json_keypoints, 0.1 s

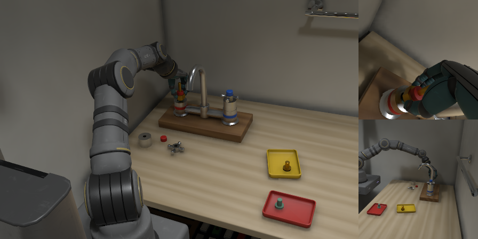R 661 151 108, 0 0 -100, 95 -31 0, 24, tips 12 21 104, 18 57 105, 4 58 105. Base. Camera -385 -404 763, 74 40 -54, 43 -90 -8
{"arm": {"points": [660.8, 151.0, 228.1, 640.0, 157.9, 108.1, 681.7, 144.4, 108.1], "thumb": [12.5, 20.9, 104.1], "index": [17.8, 57.2, 105.4], "middle": [3.5, 57.6, 105.1]}, "base": [0.0, 0.0, 0.000]}

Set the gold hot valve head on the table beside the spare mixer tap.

{"arm": {"points": [660.3, 151.2, 240.4, 646.6, 155.7, 120.4, 674.1, 146.9, 120.4], "thumb": [13.0, 29.5, 102.2], "index": [17.8, 50.7, 103.6], "middle": [3.7, 55.2, 104.6]}}
